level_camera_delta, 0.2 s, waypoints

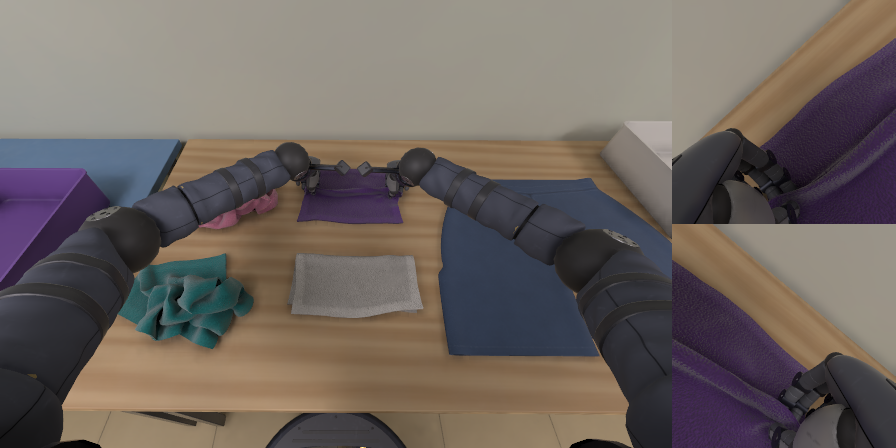R 147 576 559, 0 100 4, 2 -4 100, 4, tips 16 43 122, 20 62 125, 4 62 125, -13 58 122, -27 59 110. L -61 574 573, 1 100 4, -11 4 -99, 3, tips 16 -42 122, 20 -60 125, 4 -59 124, -13 -55 122, -27 -57 109. Base. Head 0 52. Camera 1393, 0 78 62, 100 0 0

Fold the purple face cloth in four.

R502480506503499500496t503522489i500483494m500493498r500499500l500500500 L499478505503500500497t503477489i500517494m501508497r500500500l500501500 E500500
